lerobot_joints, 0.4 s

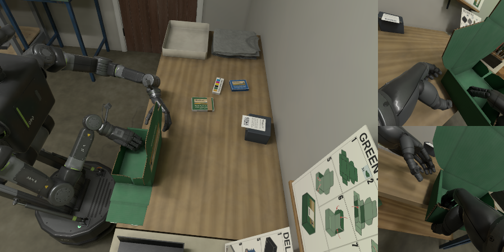R joints 31 4 -64 110 -18 -96 76, 418 68 814, 23 18 -96, 96 -20 19, 59, tips 15 9 124, 20 84 125, 4 82 125, -12 78 121, -27 79 110. L joints 39 43 -36 87 97 -55 15, 515 143 862, -27 -76 -59, -96 29 7, 77, tips 15 -2 124, 21 -95 126, 4 -94 125, -13 -94 121, -27 -92 108. Torso joints 264. Base. Camera 701 -602 1822, -2 62 -78, 100 9 4
{"right_j1.pos": 31.2, "right_j2.pos": 3.7, "right_j3.pos": -63.6, "right_j4.pos": 110.5, "right_j5.pos": -17.5, "right_j6.pos": -95.6, "right_j7.pos": 75.8, "right_grip.pos": 62, "right_thumb_x.pos": 15.4, "right_thumb_y.pos": 8.8, "right_thumb_z.pos": 123.9, "right_index_x.pos": 19.8, "right_index_y.pos": 84.5, "right_index_z.pos": 124.9, "right_middle_x.pos": 4.2, "right_middle_y.pos": 81.8, "right_middle_z.pos": 124.8, "right_ring_x.pos": -12.2, "right_ring_y.pos": 78.0, "right_ring_z.pos": 121.3, "right_little_x.pos": -27.1, "right_little_y.pos": 79.0, "right_little_z.pos": 109.6, "left_j1.pos": 39.3, "left_j2.pos": 42.6, "left_j3.pos": -36.1, "left_j4.pos": 87.0, "left_j5.pos": 97.2, "left_j6.pos": -54.6, "left_j7.pos": 15.4, "left_grip.pos": 81, "left_thumb_x.pos": 15.5, "left_thumb_y.pos": -1.8, "left_thumb_z.pos": 124.4, "left_index_x.pos": 20.9, "left_index_y.pos": -94.7, "left_index_z.pos": 125.6, "left_middle_x.pos": 4.1, "left_middle_y.pos": -94.0, "left_middle_z.pos": 125.1, "left_ring_x.pos": -12.8, "left_ring_y.pos": -93.6, "left_ring_z.pos": 121.2, "left_little_x.pos": -26.6, "left_little_y.pos": -91.6, "left_little_z.pos": 108.2, "t1.pos": 264.2, "forward.pos": 0.0, "left.pos": 0.0, "turn_left.pos": 0.0}

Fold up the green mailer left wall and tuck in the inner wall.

{"right_j1.pos": 30.9, "right_j2.pos": 3.8, "right_j3.pos": -63.4, "right_j4.pos": 109.8, "right_j5.pos": -16.6, "right_j6.pos": -94.8, "right_j7.pos": 75.9, "right_grip.pos": 58, "right_thumb_x.pos": 15.4, "right_thumb_y.pos": 10.9, "right_thumb_z.pos": 123.9, "right_index_x.pos": 20.8, "right_index_y.pos": 81.5, "right_index_z.pos": 124.9, "right_middle_x.pos": 4.2, "right_middle_y.pos": 81.9, "right_middle_z.pos": 124.8, "right_ring_x.pos": -12.7, "right_ring_y.pos": 77.5, "right_ring_z.pos": 121.8, "right_little_x.pos": -27.1, "right_little_y.pos": 78.8, "right_little_z.pos": 109.6, "left_j1.pos": 38.8, "left_j2.pos": 47.2, "left_j3.pos": -34.5, "left_j4.pos": 94.1, "left_j5.pos": 99.9, "left_j6.pos": -61.0, "left_j7.pos": 0.5, "left_grip.pos": 64, "left_thumb_x.pos": 15.1, "left_thumb_y.pos": -12.1, "left_thumb_z.pos": 124.6, "left_index_x.pos": 20.9, "left_index_y.pos": -84.5, "left_index_z.pos": 125.5, "left_middle_x.pos": 4.1, "left_middle_y.pos": -83.0, "left_middle_z.pos": 125.1, "left_ring_x.pos": -12.8, "left_ring_y.pos": -81.9, "left_ring_z.pos": 121.2, "left_little_x.pos": -27.3, "left_little_y.pos": -83.0, "left_little_z.pos": 109.2, "t1.pos": 263.9, "forward.pos": -0.1, "left.pos": 0.1, "turn_left.pos": 0.0}
